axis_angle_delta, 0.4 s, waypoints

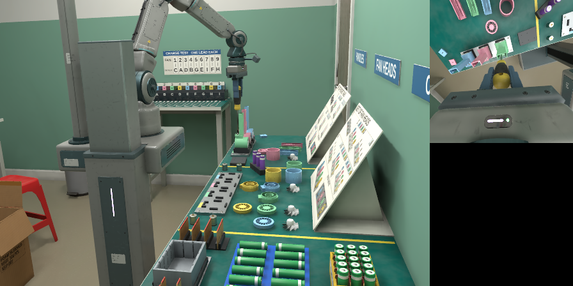R 420 -297 1056, 0 -1 -100, -97 23 0, 31. Base. Camera -1285 -549 1285, 95 20 -24, 20 -98 -4

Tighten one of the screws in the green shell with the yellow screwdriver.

position: -0.3 0.2 -0.3; rotation: 0.00 0.01 -1.00 52.6; gripper: 0.0
base: 0.0 0.0 0.0
